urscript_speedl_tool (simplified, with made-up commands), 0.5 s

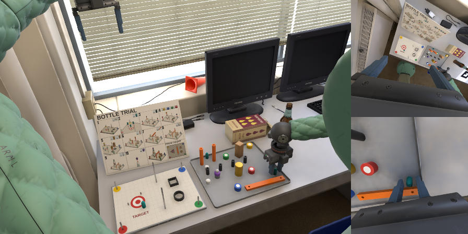R 367 822 782, 0 100 0, 94 0 34, 32. L -253 170 805, 0 100 0, 89 0 46, 110. Base. Camera 1585, -5 54 84, 100 10 0

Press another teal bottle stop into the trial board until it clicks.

right: speedl(in_tool([0.001, 0.000, -0.001, 0.00, 0.00, 0.02]), a=5)
right: rq_move(240)
left: speedl(in_tool([-0.001, 0.000, 0.000, 0.00, 0.00, 0.00]), a=5)
left: rq_move(0)
set_base([0.000, 0.000, 0.000])
